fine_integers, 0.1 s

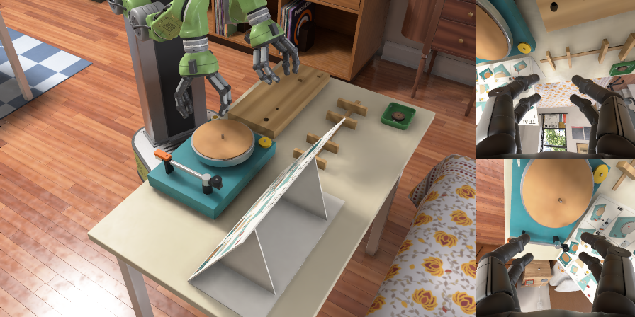R 643 -209 209, 37 -11 -92, 66 73 18, 80, tips 18 -48 147, 18 48 147, -18 48 147, -18 -48 147. L 621 41 216, 59 9 -81, -15 99 0, 50, tips 18 33 146, 18 -33 146, -18 -33 146, -18 33 147. Base. Camera 1499 -617 936, -62 37 -69, 52 86 -1
64260,-20916,20913,10214,25484,551,7973,1837,-4780,14672,1842,4793,14678,-1842,4768,14662,-1842,-4763,14660,62066,4063,21635,-1911,25017,615,4974,1823,3258,14630,1842,-3316,14638,-1842,-3319,14640,-1842,3316,14659,0,0,0

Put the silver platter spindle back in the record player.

64309,-21285,21566,10079,25198,487,7970,1838,-4730,14662,1842,4701,14671,-1842,4711,14654,-1842,-4707,14652,62071,4069,21625,-1914,25017,620,5009,1823,3273,14632,1842,-3344,14642,-1842,-3327,14634,-1842,3323,14653,-6,-8,-2
